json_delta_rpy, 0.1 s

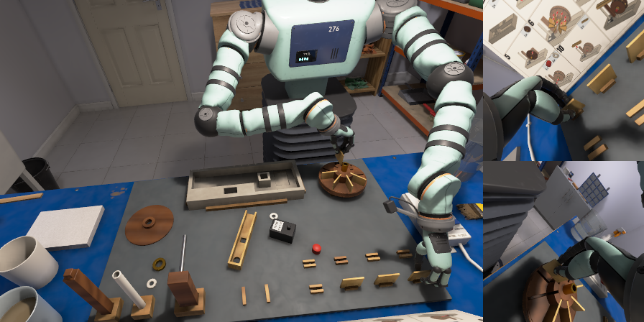R 312 30 112, -1 5 -100, -9 99 5, 0, tips 13 34 105, 18 47 105, 4 46 105. L 683 96 47, 0 0 -100, -100 0 0, 16, tips 13 -25 104, 18 -53 105, 3 -54 105. Base. Camera 934 -286 650, -75 1 -66, 7 99 -7

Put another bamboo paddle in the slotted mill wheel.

{"right": {"position": {"x": -0.2, "y": 0.0, "z": -1.2}}, "left": {"position": {"x": 0.1, "y": 0.3, "z": 0.1}, "rotation": {"roll": 0.0, "pitch": 0.2, "yaw": 0.1}, "grip": 0.20}}
